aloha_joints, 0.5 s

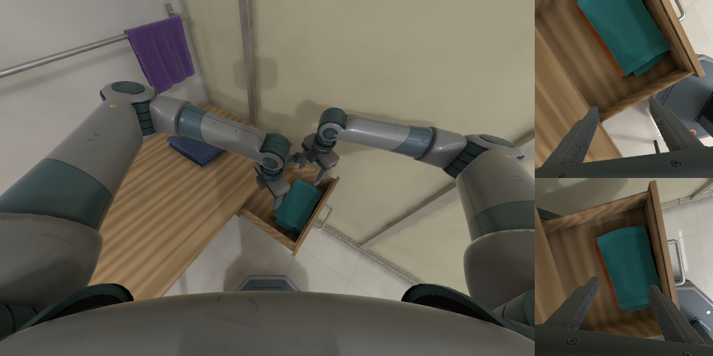R joints 70 40 -83 114 70 -87 -50, 556 -169 905, 8 4 -100, -84 -53 -9, 80. L joints 85 13 -105 118 74 -82 49, 454 -6 904, 8 4 -100, -84 -53 -9, 80. Torso joints 767. Base. Head 0 54. Camera 129 -1 1481, 58 0 -82, 0 -100 0
[1.488, 0.233, -1.830, 2.061, 1.299, -1.428, 0.862, 0.63, 1.227, 0.699, -1.442, 1.982, 1.228, -1.522, -0.871, 0.63, 0.767, 0.000, 0.000, 0.000, 0.001, 0.951]

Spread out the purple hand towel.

[1.505, 0.262, -1.828, 2.086, 1.310, -1.430, 0.817, 0.63, 1.232, 0.690, -1.432, 1.998, 1.239, -1.538, -0.813, 0.63, 0.767, 0.000, 0.000, 0.000, 0.001, 0.950]
